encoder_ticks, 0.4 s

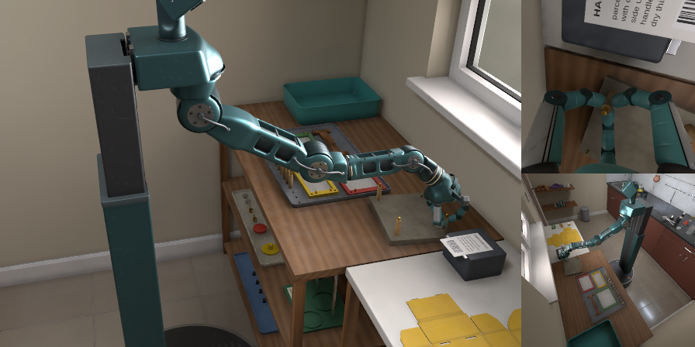R joints 7 52 42 -16 -41 -161, 754 -109 54, 25 -9 -96, -91 32 -27, 10, tips 0 -13 137, 12 7 136, -12 7 136. Torso joints 578. Base. Camera -130 -1299 1056, 23 82 -52, 96 -27 0
2125,2645,2526,1865,1585,219,10,0,-13,137,12,7,136,-12,7,136,578,0,0,2048

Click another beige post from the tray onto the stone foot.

2124,2643,2523,1860,1596,225,10,0,-14,137,13,7,136,-13,7,136,578,0,0,2048
